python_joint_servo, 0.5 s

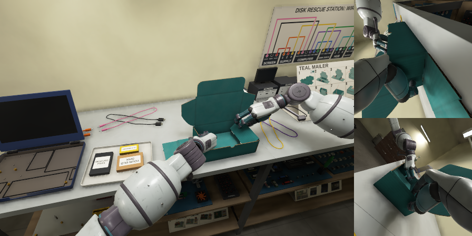R joints 99 46 -55 91 115 -59 -74, 820 -110 71, 33 39 -86, -15 92 36, 21, tips 22 36 154, 30 76 154, 6 79 154. L joints 91 52 -63 117 30 -37 -31, 824 115 38, 90 9 -42, -9 100 0, 0, tips 26 -43 134, 28 -61 134, 8 -58 78. Torso joints 285. Base. Camera 249 325 586, 80 -16 -58, -21 -98 -2
right.servo_j([1.729, 0.801, -0.968, 1.585, 2.012, -1.024, -1.285])
right.gripper.move(0.021)
right.move_thumb(0.022, 0.036, 0.154)
right.move_index(0.030, 0.076, 0.154)
right.move_middle(0.006, 0.079, 0.154)
left.servo_j([1.587, 0.912, -1.099, 2.050, 0.520, -0.638, -0.538])
left.gripper.move(0.000)
left.move_thumb(0.026, -0.043, 0.134)
left.move_index(0.028, -0.061, 0.134)
left.move_middle(0.008, -0.058, 0.078)
torso.move(0.285)
base.move(0.000, 0.000, 0.000)

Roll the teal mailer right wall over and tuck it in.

right.servo_j([1.872, 0.807, -1.152, 1.707, 1.640, -0.994, -0.974])
right.gripper.move(0.013)
right.move_thumb(0.023, 0.041, 0.153)
right.move_index(0.031, 0.089, 0.156)
right.move_middle(0.005, 0.079, 0.154)
left.servo_j([1.522, 0.906, -1.070, 2.036, 0.401, -0.566, -0.521])
left.move_thumb(0.028, -0.064, 0.123)
left.move_index(0.031, -0.047, 0.123)
left.move_middle(0.009, -0.057, 0.080)
torso.move(0.284)
